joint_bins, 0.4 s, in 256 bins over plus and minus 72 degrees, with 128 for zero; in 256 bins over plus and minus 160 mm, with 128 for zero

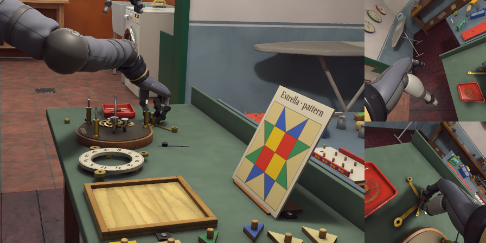R joints 54 46 -70 91 37 -59 54, 616 -246 821, 0 0 -100, 100 -3 0, 7, tips 15 36 124, 24 58 125, 6 59 125, -10 40 63, -21 40 57. L joints 84 6 -61 77 43 -98 57, 631 -25 1109, 0 0 -100, -100 0 0, 96, tips 15 12 123, 21 -106 124, 4 -106 125, -13 -107 122, -28 -104 102. Torso joints 694. Base. Camera -137 -1465 1230, 55 79 -28, 83 -56 5

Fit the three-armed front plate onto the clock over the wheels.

130 129 129 131 130 124 127 0 128 128 128 128 126 127 128 126 127 128 128 125 129 129 126 128 128 128 128 128 128 128 255 128 128 128 128 128 128 128 128 128 128 128 128 128 128 128 128 128 128 128
